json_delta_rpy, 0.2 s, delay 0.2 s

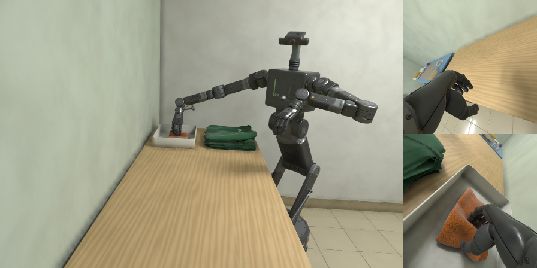R 445 -584 39, -2 -5 -100, 65 76 -5, 54, tips 15 14 124, 21 82 125, 4 83 125, -12 81 122, -28 83 110. L 398 246 253, 14 0 -99, -99 1 -14, 40, tips 14 -19 124, 21 -74 125, 4 -75 125, -13 -75 122, -28 -77 110. Base. Camera 1653 1151 678, -60 -74 -29, -78 62 5

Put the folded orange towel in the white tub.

{"right": {"position": {"x": -0.7, "y": -1.1, "z": 16.7}, "grip": 0.69}}
